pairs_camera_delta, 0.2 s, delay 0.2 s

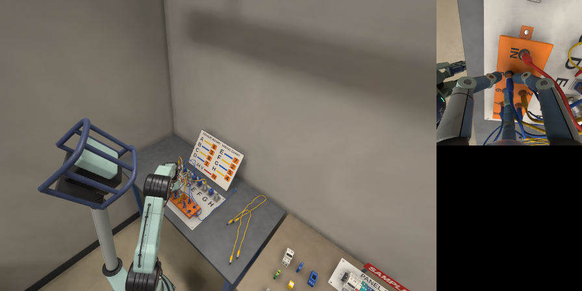R -291 328 1337, -7 77 64, 89 -24 39, 24, tips 0 -23 146, 14 8 146, -18 10 147. Base. Camera 1191, 7 -77 -64

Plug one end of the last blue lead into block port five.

position x=+1 y=+0 z=+0 rotation rx=-0.3 ry=-0.1 rz=+0.3 grip=+14 thumb thumb_x=+0 thumb_y=-1 thumb_z=+0 index index_x=+12 index_y=+9 index_z=+1 middle middle_x=-4 middle_y=+4 middle_z=+0 | base forward=+0 left=+0 turn_left=+0.0
